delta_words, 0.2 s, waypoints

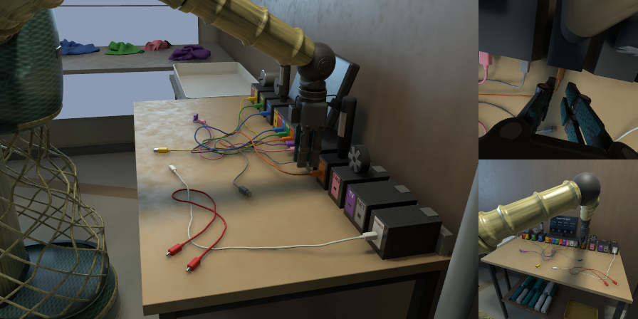R 171 440 945, 0 100 0, 14 0 -99, 21. Base. Camera 523, 1 43 90, 100 -2 0

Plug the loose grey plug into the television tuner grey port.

R left 40 up 13 near 7 cw 15 open 2 B500500500
